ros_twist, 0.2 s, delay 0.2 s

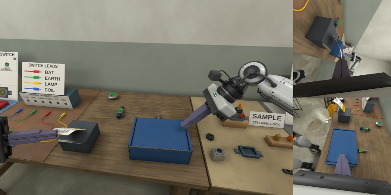R 538 -77 958, -2 58 -81, 100 2 -1, 0. L 414 362 974, 45 -88 -19, 39 0 92, 0. Base. Camera 158 13 1322, 82 12 -56, 15 -99 0

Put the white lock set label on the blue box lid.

right_twist: {linear: {x: 0.000, y: 0.000, z: 0.000}, angular: {x: 0.00, y: 0.00, z: 0.00}}
right_gripper: {position: 0.000}
left_twist: {linear: {x: 0.000, y: 0.000, z: 0.003}, angular: {x: 0.01, y: -0.04, z: 0.00}}
left_gripper: {position: 0.000}
cmd_vel: {linear: {x: 0.000, y: 0.000}, angular: {z: 0.00}}
